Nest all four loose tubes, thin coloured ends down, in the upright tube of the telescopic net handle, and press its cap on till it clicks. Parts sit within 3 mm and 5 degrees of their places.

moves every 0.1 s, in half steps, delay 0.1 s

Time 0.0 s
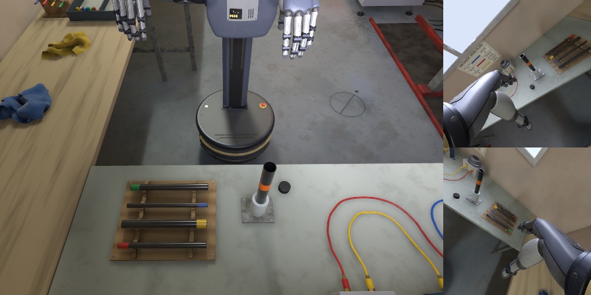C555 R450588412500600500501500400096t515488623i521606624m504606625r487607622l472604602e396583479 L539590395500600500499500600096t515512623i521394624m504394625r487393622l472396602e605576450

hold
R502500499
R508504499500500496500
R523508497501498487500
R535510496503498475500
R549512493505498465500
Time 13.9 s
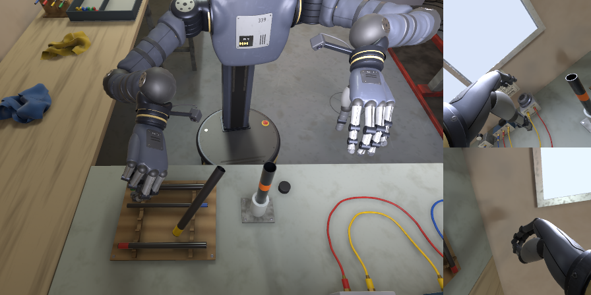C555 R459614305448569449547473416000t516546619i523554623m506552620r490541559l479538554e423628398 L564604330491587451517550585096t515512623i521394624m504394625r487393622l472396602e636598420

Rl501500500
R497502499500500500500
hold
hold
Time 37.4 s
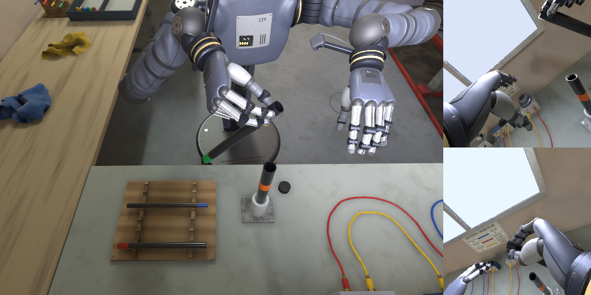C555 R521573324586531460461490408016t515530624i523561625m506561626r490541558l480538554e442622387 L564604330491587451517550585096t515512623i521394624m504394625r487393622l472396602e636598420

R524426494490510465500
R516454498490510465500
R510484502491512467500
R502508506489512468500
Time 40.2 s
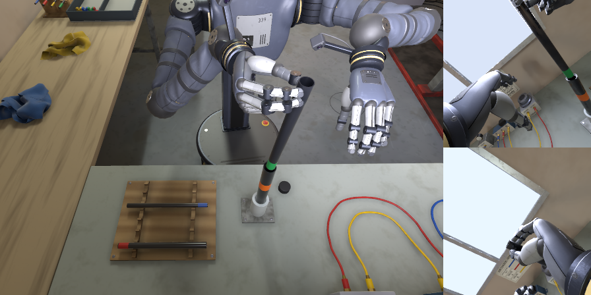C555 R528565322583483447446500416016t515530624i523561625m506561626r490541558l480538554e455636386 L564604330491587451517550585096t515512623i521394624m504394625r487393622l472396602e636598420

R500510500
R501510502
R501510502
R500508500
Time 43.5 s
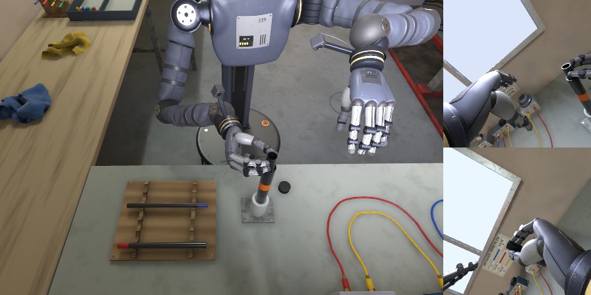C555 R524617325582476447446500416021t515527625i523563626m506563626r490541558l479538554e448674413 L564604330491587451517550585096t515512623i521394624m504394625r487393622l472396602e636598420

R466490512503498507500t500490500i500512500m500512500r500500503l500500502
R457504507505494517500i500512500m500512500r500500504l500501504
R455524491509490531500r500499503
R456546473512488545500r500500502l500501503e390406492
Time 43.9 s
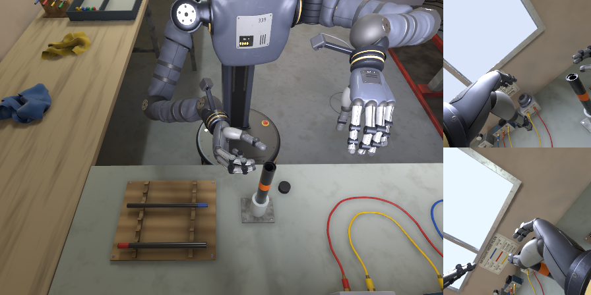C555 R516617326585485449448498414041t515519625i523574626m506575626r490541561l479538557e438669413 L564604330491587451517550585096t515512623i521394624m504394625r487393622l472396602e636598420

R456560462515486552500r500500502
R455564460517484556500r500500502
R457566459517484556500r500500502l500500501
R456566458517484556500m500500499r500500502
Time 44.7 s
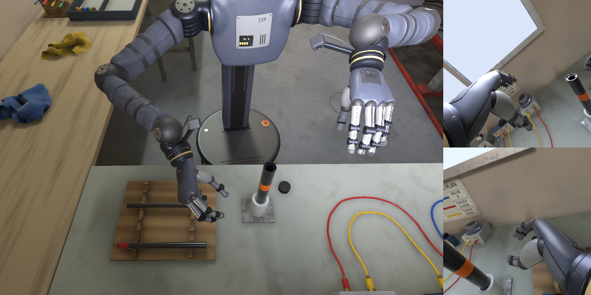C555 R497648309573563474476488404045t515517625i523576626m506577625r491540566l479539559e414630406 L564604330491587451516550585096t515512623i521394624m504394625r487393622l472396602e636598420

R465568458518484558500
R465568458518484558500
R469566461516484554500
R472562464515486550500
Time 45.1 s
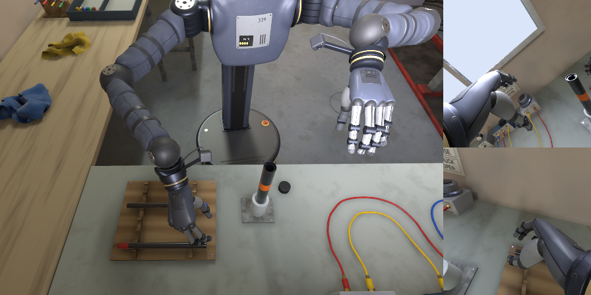C555 R488664301542590491492494400045t515517625i523576626m506577625r491540566l479539559e422624397 L564604330491587451517550585096t515512623i521394624m504394625r487393622l472396602e636598420

R478546473509490537500
R484530483506494524500
R492514492504496514500
hold
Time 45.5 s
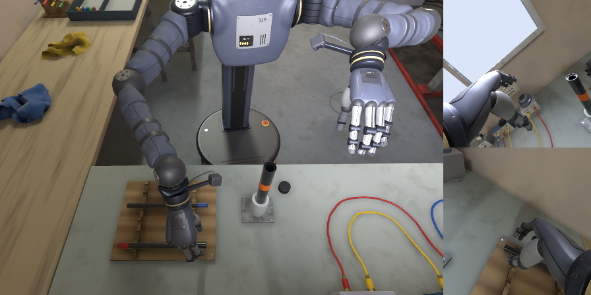C555 R483673296519598500500500400045t515517625i523576626m506577625r491540566l479539559e433623391 L564604330491587451517550585096t515512623i521394624m504394625r487393622l472396602e636598420

R500500500498500501500
hold
hold
hold
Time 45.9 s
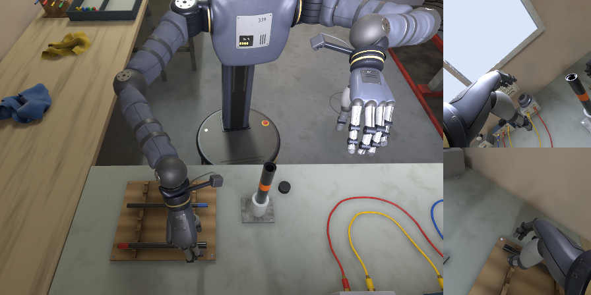C555 R483674296518598500501500400045t515517625i523576626m506577625r491540566l479539559e434623390 L564604330491587451517550585096t515512623i521394624m504394625r487393622l472396602e636598420

R500512500t500506500i500495500m500495500
R500526500
R500538500i500495500
R500542500t500505500i500494500m500496500e504512500
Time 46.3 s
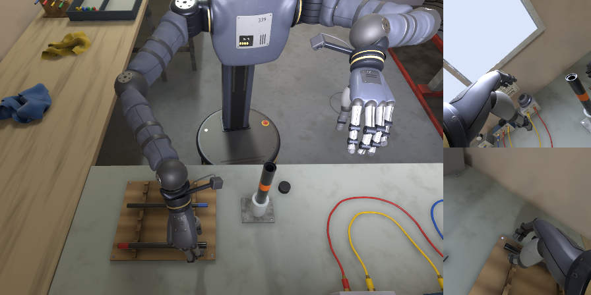C555 R483677296518598500501500400036t515522625i523572626m506572625r491540566l479539559e434624390 L564604330491587451517550585096t515512623i521394624m504394625r487393622l472396602e636598420

R500532500t500505500i500494500m500496500
R500518500t500505500i500494500m500496501
Rt500505500i500494500m500496501
Rt500505500i500494500m500495500
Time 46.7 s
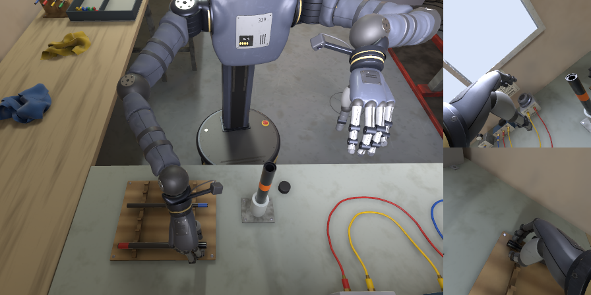C555 R483683296518598500501500400025t515527625i523565626m506568626r491540566l479539559e435627390 L564604330491587451517550585096t515512623i521394624m504394625r487393622l472396602e636598420

Rt500505500i500494500m500494500
Rt500505500i500494500m500494500
Rt500503500i500499500m500494500
Rt500500499i500500499m500496499
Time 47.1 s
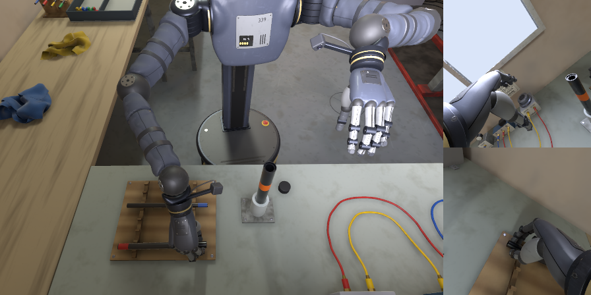C555 R483683295518598500501500400015t515531625i524561627m506562626r491540566l479539559e435627390 L564604330491587451517550585096t515512623i521394624m504394625r487393622l472396602e636598420

Rt501508498i499493498m500496498r500500499
Rt501515495i499489497m500494496r500500497l501501498
Rt502520493i498487496m499491495
R501500502r499500497l501500497
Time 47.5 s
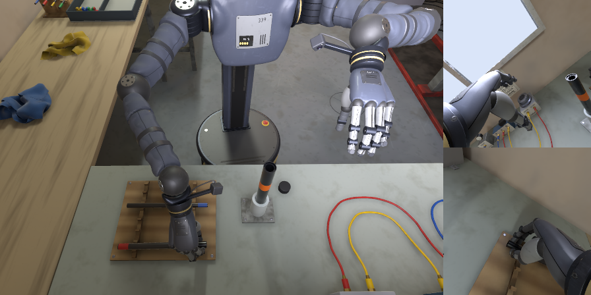C555 R483683295518598500501500400013t515532624i524560626m507561625r491541565l479539558e435627390 L564604330491587451517550585096t515512623i521394624m504394625r487393622l472396602e636598420

Rm499492497r499500497l500500497
hold
Rt502518494r500500497l500500498
Rr500501497l500501498
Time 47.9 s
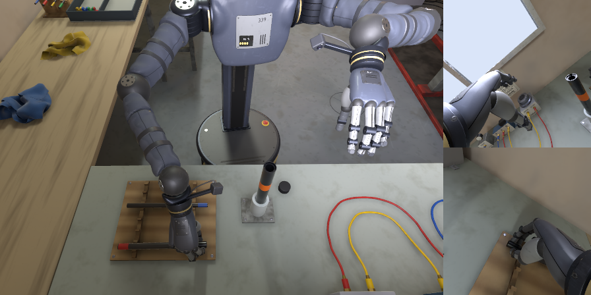C555 R483683296518598500501500400013t515533624i524560626m506561625r490540561l479540555e435627390 L564604330491587451517550585096t515512623i521394624m504394625r487393622l472396602e636598420

Rl502499499
Ri498492497
hold
hold
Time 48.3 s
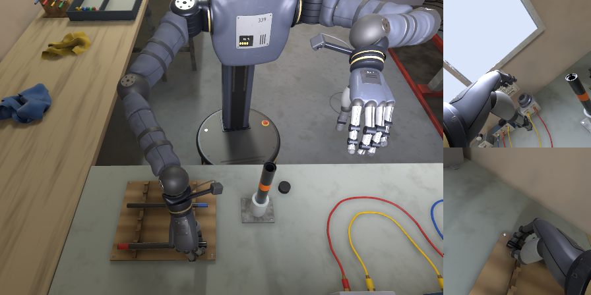C555 R483683296518598500501500400013t515533624i524560626m506561625r490541559l480539554e435627390 L564604330491587451517550585096t515512623i521394624m504394625r487393622l472396602e636598420

hold
Rm500491496
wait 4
R500490500
R500476500
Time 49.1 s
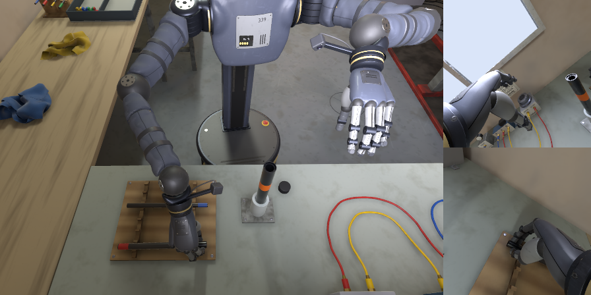C555 R483683296518598500501500400013t515533624i524561626m506561626r490541559l480539554e435627390 L564604330491587451517550585096t515512623i521394624m504394625r487393622l472396602e636598420

R503456501499502498500
R505438502498502496500
R515424505498502490500
R525418507496504484500
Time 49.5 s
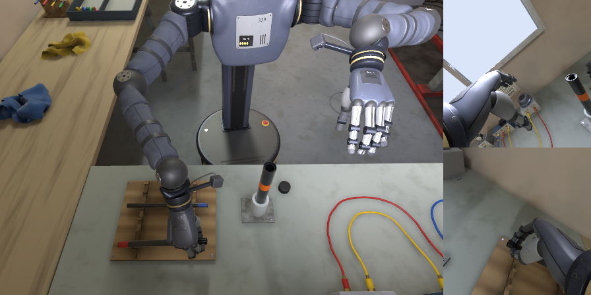C555 R484673296520598499499499400013t515533624i524561626m506561626r490541559l480539554e434624391 L564604330491587451517550585096t515512623i521394624m504394625r487393622l472396602e636598420

R534410509493506479500e486470502
R539408510492508475500e484470504
R540406512493508473500
R538406514493508473500
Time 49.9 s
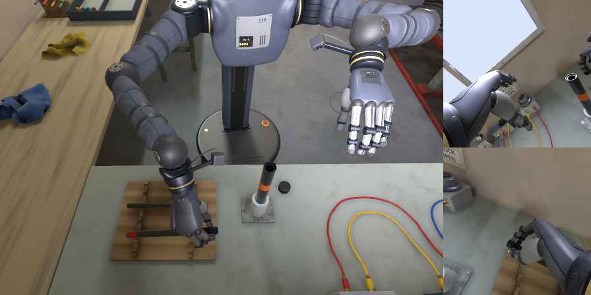C555 R492653298536593493494495400013t515533624i524561626m506561626r490541559l480539554e430618392 L564604330491587451516550585096t515512623i521394624m504394625r487393622l472396602e636598420

R536406513493508473500
R536408513493508473500
R537406515492508471500e492480506
R535406516490508472500e494478502
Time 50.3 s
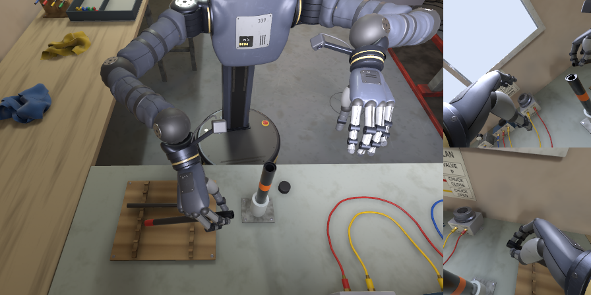C555 R501632300554583485486491401013t515533624i524561626m506561626r490541559l480539554e428614393 L564604330491587451517550585096t515512623i521394624m504394625r487393622l472396602e636598420

R533406517490508472500e496480502
R533406517492508471500
R531406517492510471500
R532408519492510471500
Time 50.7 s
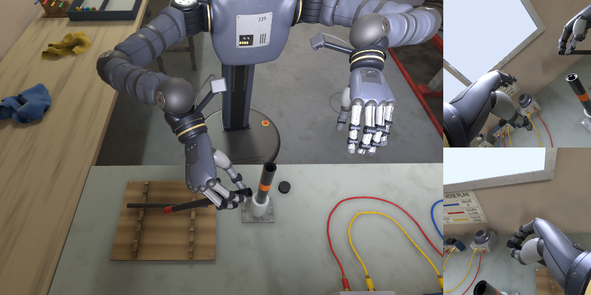C555 R509610304570567476477489403013t515533624i524561626m506561626r490541559l480539554e427610393 L564604330491587451517550585096t515512623i521394624m504394625r487393622l472396602e637597420

R533408521489508470500
R531406522489508470500e507486497
R529406523491508469500e511480495
R530406524491510467500e513484495
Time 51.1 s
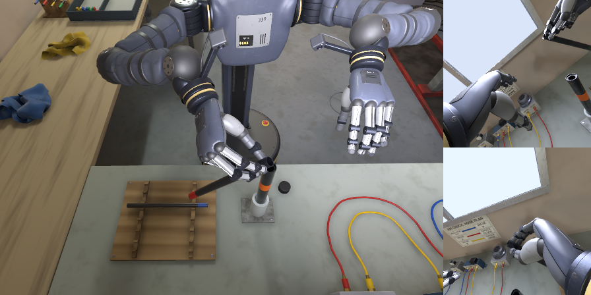C555 R516589308581548466468488406013t515533624i524561626m506561626r490541559l480539554e429607393 L564605330491587451517550585096t515512623i521394624m504394625r487393622l472396602e637598420

R530408524491510467500e517484493
R531410526491510467500
R527416528491510467500
R523426529491510467500
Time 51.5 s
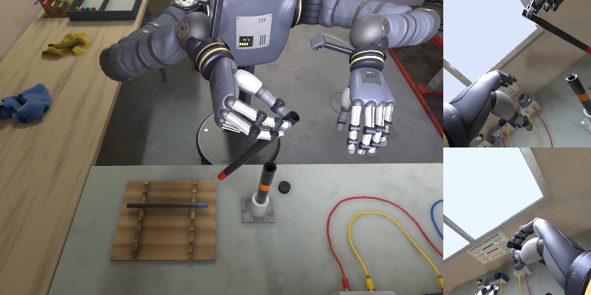C555 R523568313587524457458491410013t515533624i524561626m506561625r490541559l480539554e433603391 L564604330491587451517550585096t515512623i521394624m504394625r487393622l472396602e636598420

R515454531490510465500
R509484531488510466500
R502508530489510468500
R498520531491508469500
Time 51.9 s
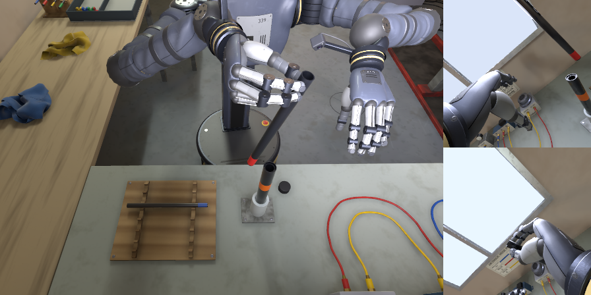C555 R526559320586498450450496414013t515533624i524561626m506561625r490541559l480539554e436607389 L564604330491587451517550585096t515512623i521394624m504394625r487393622l472396602e636598420

R497520525494506476500
R498512516496504484500
R501506508
R501502502
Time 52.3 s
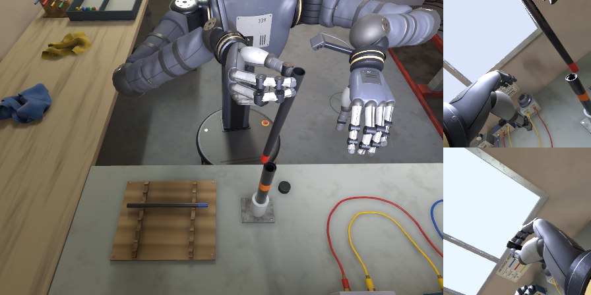C555 R525562324583483447446500416013t515533624i524561626m506561625r490541559l480539554e437617388 L564604330491587451517550585096t515512623i521394624m504394625r487393622l472396602e636598420

hold
hold
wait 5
R502500499
R504502498
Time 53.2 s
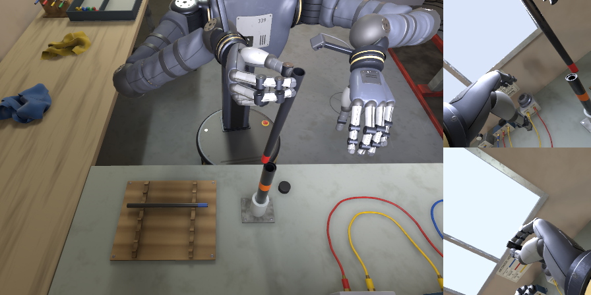C555 R525562324583483447446500416013t515533624i524561626m506561625r490541559l480539554e437617388 L564604330491587451517550585096t515512623i521394624m504394625r487393622l472396602e636598420

R506504498
R507504497
R509504496
R508504494
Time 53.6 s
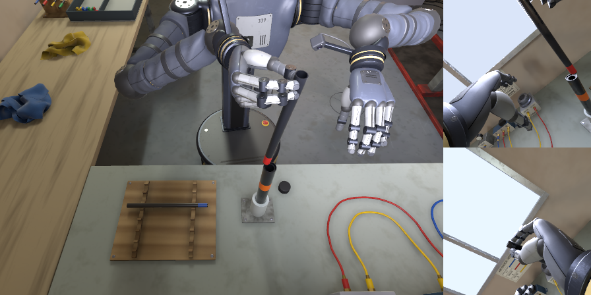C555 R526563323583483447446500416013t515533624i524561626m506561625r490541559l480539554e438617388 L564604330491587451517550585096t515512623i521394624m504394625r487393622l472396602e636598420

R508504494
R507504497
R506506498
R502508499e510518498
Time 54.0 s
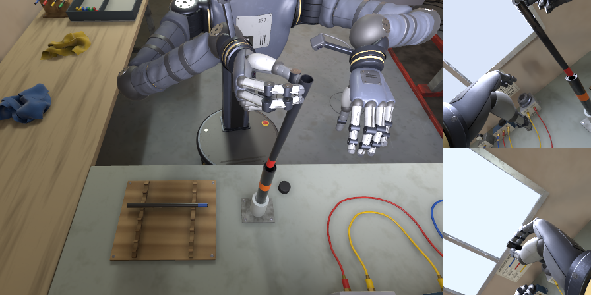C555 R528564322583483447446500416013t515533624i524561626m506561625r490541559l480539554e440618387 L564604330491587451517550585096t515512623i521394624m504394625r487393622l472396602e636598420

R500510500e508522499
R500510500e506520500
R500510500e504518500
R500510500e503516501
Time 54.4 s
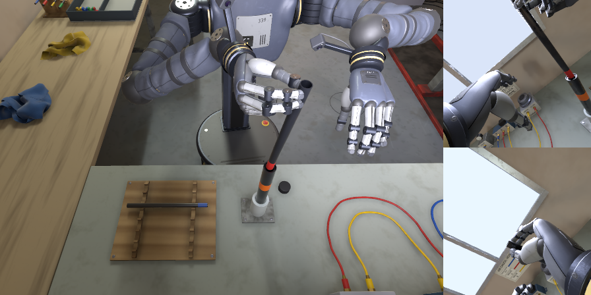C555 R528566322583483447446500416013t515533624i524561626m506561625r490541559l480539554e441622387 L564604330491587451517550585096t515512623i521394624m504394625r487393622l472396602e636598420

R501510502e503512501
R501508502e503508501
R500504500e498502501
R500502500
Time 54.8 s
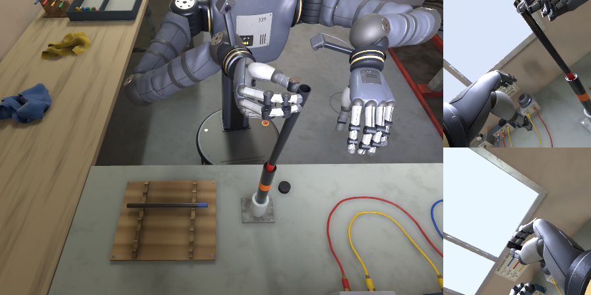C555 R528568322583483447446500416013t515533624i524561626m506561625r490541559l480539554e442624387 L564604330491587451517550585096t515512623i521394624m504394625r487393622l472396602e636598420

hold
hold
hold
R497506503499500498500
R493516505497500497500
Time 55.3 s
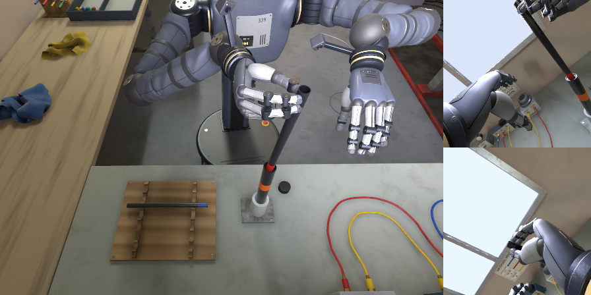C555 R528568322583483447446500416013t515533624i524561626m506561625r490541559l480539554e441624387 L564604330491587451516550585096t515512623i521394624m504394625r487393622l472396602e636598420

R488528507495500493500e496542510
R486540508495500493500e502564514
R488556507498500494500e509582520
R494570507498500494500e518596527
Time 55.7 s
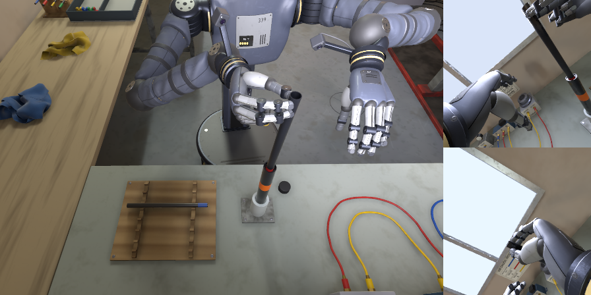C555 R526574323582478447446500416013t515533624i524561626m506561625r490541559l480539554e441633390 L564604330491587451517550585096t515512623i521394624m504394625r487393622l472396602e636598420

R497580503e518594534
R498586501e509580537
R500588500e514580544
R500588500
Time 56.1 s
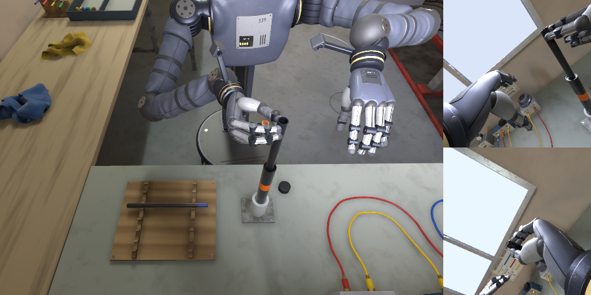C555 R525591324582476447446500416013t515533624i524561626m506561625r490541559l480539554e443652397 L564604330491587451516550585096t515512623i521394624m504394625r487393622l472396602e636598420

R501584502
R501578502e520566548
R500568500
R500554500
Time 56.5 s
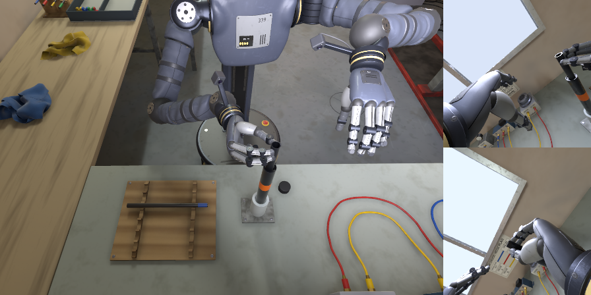C555 R525609324582476447446500416013t515533624i524561626m506561625r490541559l480539554e446668407 L564604330491587451517550585096t515512623i521394624m504394625r487393622l472396602e636598420

R500534500
R500518500
R500508500
hold
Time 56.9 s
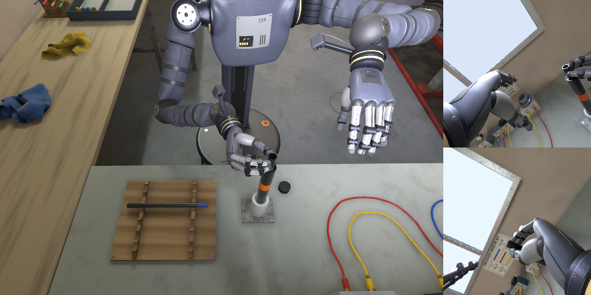C555 R525618324582476447446501416013t515533624i524561626m506561625r490541559l480539554e448673412 L564604330491587451517550585096t515512623i521394624m504394625r487393622l472396602e636598420

hold
hold
R500498500t501509497i499496498m500495498l500499500
R500496500t501500500i500499500m500499500l500500501
R498494501t500498500i500502500m500502500l500501500
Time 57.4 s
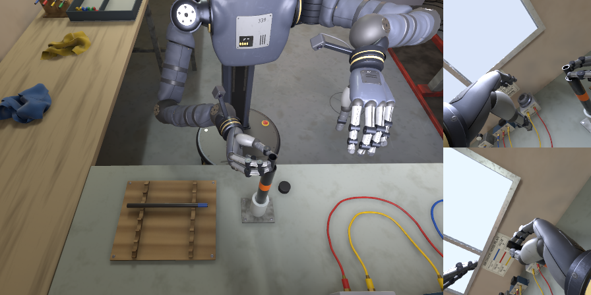C555 R525618324582476447446501416014t515532624i523561626m507561625r490541559l480538554e448674412 L564604330491587451517550585096t515512623i521394624m504394625r487393622l472396602e636598420

R497492503t500498500i500503500m500503500l500501500
R489488509t500497500i500504500m500504500
R476484515501500502500t500493500i500508500m500507500r500500502l500500501
R458490520503498507500t500489500i500512500m500511500r500500503l500500503e440474506
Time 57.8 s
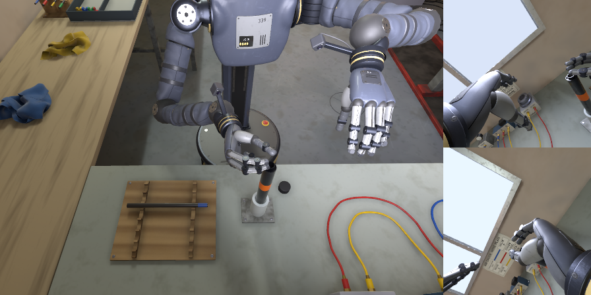C555 R522616326582477447446500416023t515528624i524566626m507566626r490541559l479539554e445672412 L564604330491587451517550585096t515512623i521394624m504394625r487393622l472396602e636598420

R442498518505496517500r500500504l500500503e409456510
R428518510509494531500i500505500r500501503l500500503e381432515
R421536503511492543500r500500502l500500503e367406523
R418544500515490550500r500500502
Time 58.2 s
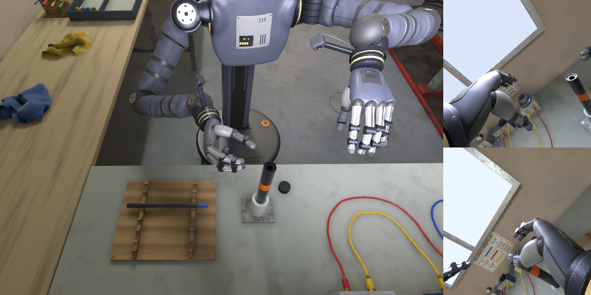C555 R510619328586494449449495414041t515519624i524575626m507575626r490542563l478539557e428664414 L564604330491587451517550585096t515512623i521394624m504394625r487393622l472396602e636598420

R417548498515490552500
R416550496516490554500
R418550495516490554500r500499501
R418550495517490551500
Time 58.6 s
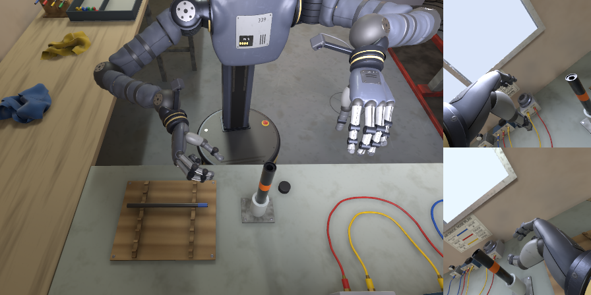C555 R492631328584533457459487410041t515519624i524575626m507575626r490541565l478539559e404640421 L564604330491587451517550585096t515512623i521394624m504394625r487393622l472396602e636598420

R418550495518490553500r500499501
R420550495516488554500
R422552496516488554500
R422554496516490554500
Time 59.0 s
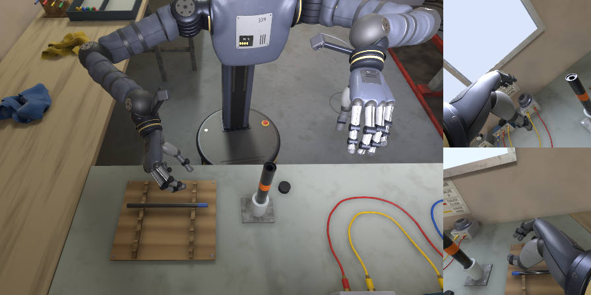C555 R473644327566568469472484405041t515519624i524575626m507575626r490540566l478539559e397625427 L564604330491587451517550585096t515512623i521394624m504394625r487393622l472396602e636598420

R422554496516490554500
R424554495516488554500
R427556496516488554500
R426556494516490554500
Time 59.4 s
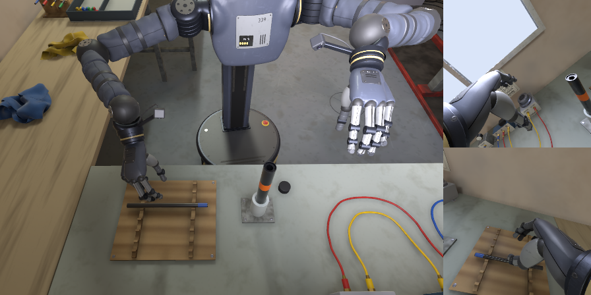C555 R452658327531594485488488401041t515519624i524575626m507575626r490540566l478539559e397622426 L564604330491587451517550585096t515512623i521394624m504394625r487393622l472396602e636598420

R424556495516490554500
R429554495515490552500
R434552497514492548500e511500480
R451538497509494537500
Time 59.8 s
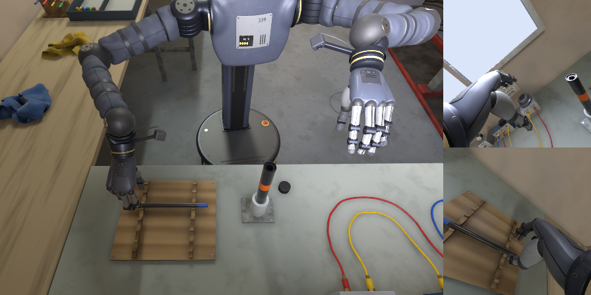C555 R435671326493600498498497400041t515519624i524575626m507575626r490540566l478539559e399623422 L564604330491587451517550585096t515512623i521394624m504394625r487393622l472396602e636598420

R469524498506496524500
R485512500503498512500
hold
hold
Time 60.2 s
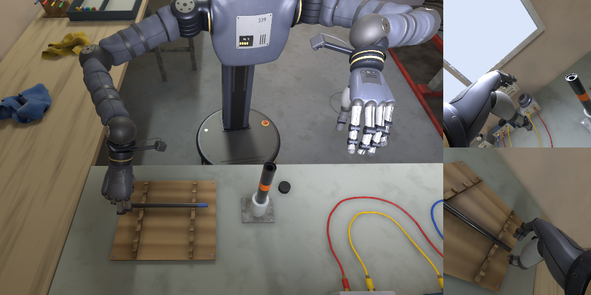C555 R430674326482598500500500400041t515519624i524575626m507575626r490540566l478539559e400623421 L564604330491587451517550585096t515512623i521394624m504394625r487393622l472396602e636598420

hold
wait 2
R500512500t500504500i500494499m500495499
R500526500t500505500i500493499m500494499
R500538500t500505500m500495500
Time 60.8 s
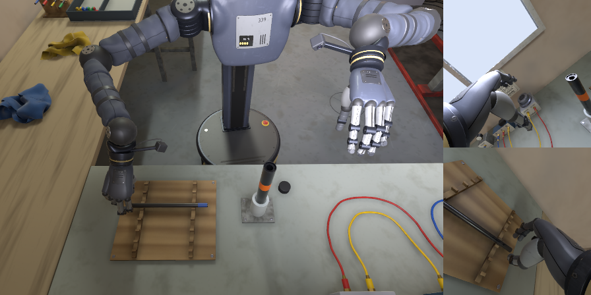C555 R430676326482598500500500400037t515520624i524572625m507572625r490540566l478539559e400624421 L564604330491587451517550585096t515512623i521394624m504394625r487393622l472396602e636598420

R500542500t500504500i500496500m500496500
R501534502t500504500i500496500m500496500
R500520500t500504500i500496500m500495500
Rt500504500i500496500m500495500
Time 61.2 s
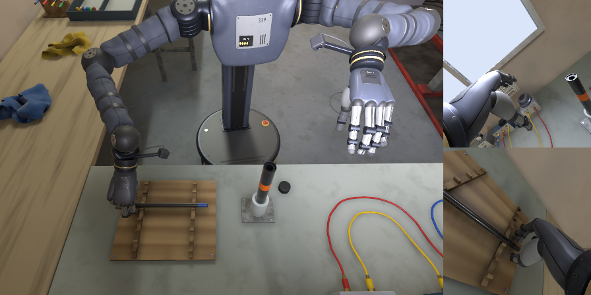C555 R430683326482598500500500400026t515526624i524566625m507567625r490540566l478539559e401626421 L564604330491587451517550585096t515512623i521394624m504394625r487393622l472396602e636598420

Rt500504500i500496500m500495500
Rt500504500i500496500m500495500
Rt500504500i500496500m500495500
Rt499504500i500496500m500495500
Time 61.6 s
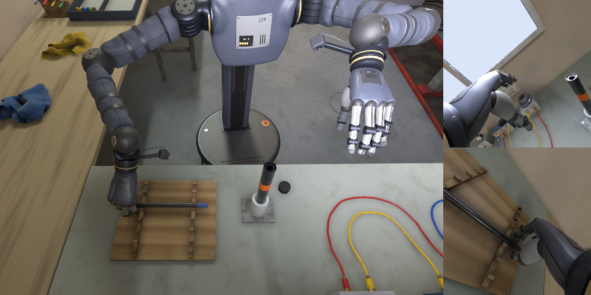C555 R430684326482598500500500400016t516530624i524561625m507561625r490540566l478539559e401627421 L564604330491587451517550585096t515512623i521394624m504394625r487393622l472396602e636598420

Rt499504500i500495500m499500500
Rt500505500i500501500m500501500
Rt500503499i499498499m500497499
Rt501507497i499495498m500493497r500500498l501500499
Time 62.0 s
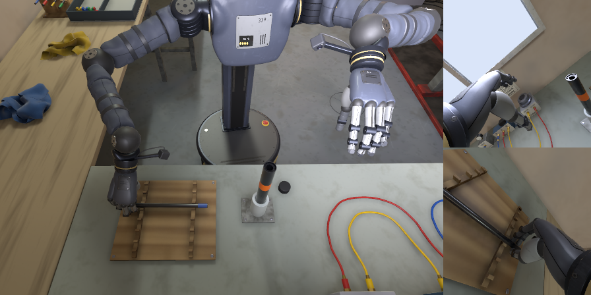C555 R430684325482598500500500400012t515533625i524560626m506561626r490540566l478539559e401627421 L564604330491587451517550585096t515512623i521394624m504394625r487393622l472396602e636598420

Rt501511495i499492497m499491496r500500497l501501497
Rt501512496
Rr500500497l501500497
Rm500493498r500500497l500500498
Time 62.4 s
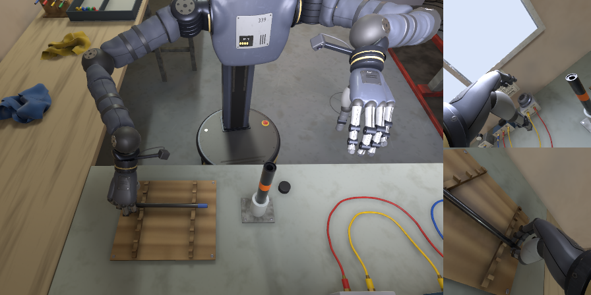C555 R430684325482598500500500400009t515534624i524559625m506558625r490540563l479540557e401627421 L564604330491587451517550585096t515512623i521394624m504394625r487393622l472396602e636598420

Rl500500498
Rr500500498l501499499
R501500502
hold
